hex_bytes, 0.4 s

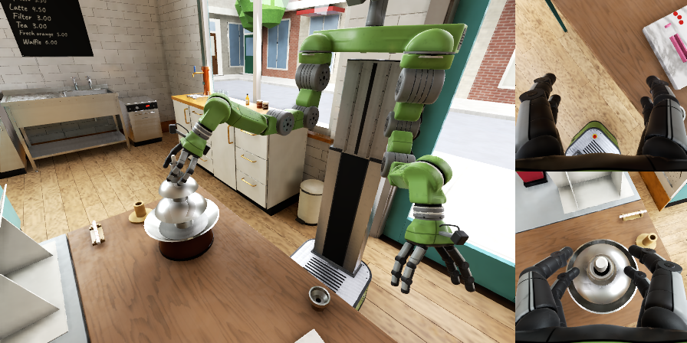R -267 351 667, -58 77 -27, -43 0 90, 80, tips 18 -48 147, 18 48 147, -18 45 147, -18 -44 147. L 408 474 364, 2 87 -50, -100 0 -4, 126, tips 18 74 147, 18 -74 147, -18 -74 147, -18 74 147. Base. Camera 642, 0 46 89, 100 -1 0

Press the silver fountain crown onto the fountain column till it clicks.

8177FF6D58008008006548008228018007D98028007EE80280080C7FD800800800800800800000800800800800800800800800800800800800800800800
